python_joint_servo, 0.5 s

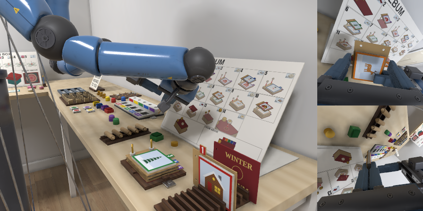R joints -7 35 51 54 -106 -69, 533 16 147, -42 73 -54, -85 -11 51, 7. L joints -34 -10 116 -40 -62 -94, 511 76 182, 85 11 -51, 42 -73 54, 88. Torso joints 794. Base. Camera 632 -674 317, -18 95 -26, 98 18 -2
right.servo_j([-0.125, 0.604, 0.886, 0.940, -1.853, -1.208])
right.gripper.move(0.007)
left.servo_j([-0.598, -0.167, 2.020, -0.703, -1.078, -1.648])
left.gripper.move(0.088)
torso.move(0.794)
base.move(0.000, 0.000, 0.000)

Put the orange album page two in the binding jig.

right.servo_j([-0.126, 0.605, 0.885, 0.940, -1.852, -1.210])
right.gripper.move(0.004)
left.servo_j([-0.560, -0.145, 1.974, -0.678, -1.031, -1.671])
